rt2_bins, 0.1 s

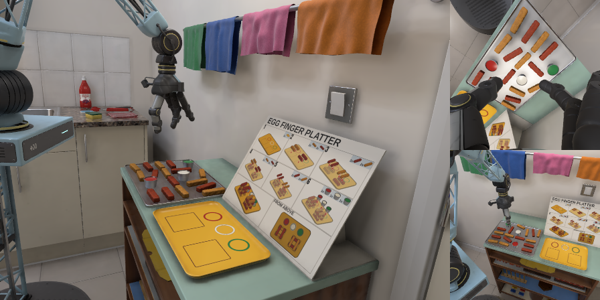R 533 150 1055, 1 0 -100, 47 89 1, 69, tips 0 -55 176, 30 120 161, 0 37 178, -30 120 161. Camera 673 -961 1277, 6 96 -27, 100 -5 5

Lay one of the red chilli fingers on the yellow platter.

0 129 136 117 128 128 115 171 128 131 128 128 128 128 128 126 128 128 128 128
